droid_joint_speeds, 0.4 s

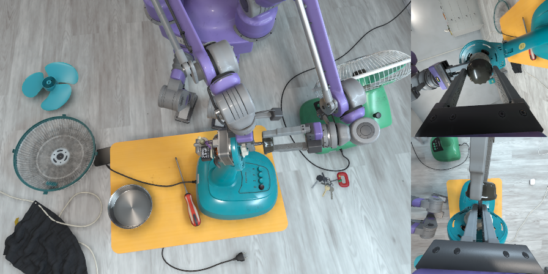R joints -37 31 88 7 73 111, 451 244 726, -6 27 -96, 97 23 0, 8. L joints 38 30 120 76 111 -29, 438 288 741, 21 -94 -28, 12 31 -94, 63. Torso joints 63. Camera 810 194 1548, -39 -9 -92, -22 97 0

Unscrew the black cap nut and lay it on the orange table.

[0.00, 0.00, 0.00, 0.00, 0.00, 0.00, 1.00, 0.00, 0.00, 0.00, 0.00, 0.01, 2.10, 0.34, 0.000]
